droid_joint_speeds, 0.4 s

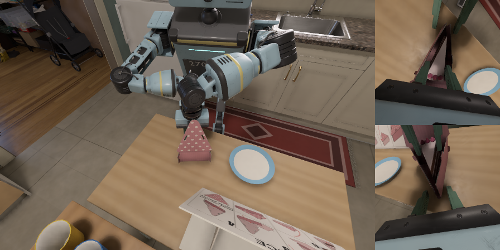R joints 107 21 -99 129 -164 93 95, 478 -8 29, 81 19 -56, 23 -97 1, 44. L joints 141 4 -116 71 -62 77 -108, 570 13 87, 0 2 -100, -23 97 2, 37. Torso joints 358. Base. Camera 967 96 609, -64 -17 -75, -22 98 -3

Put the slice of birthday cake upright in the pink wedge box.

[0.00, 0.00, 0.00, 0.00, 0.00, 0.00, 0.00, 0.60, -0.09, -0.01, -0.04, 0.02, -0.07, -0.09, 0.03, 0.68, 0.000, 0.000, 0.000, 0.000]
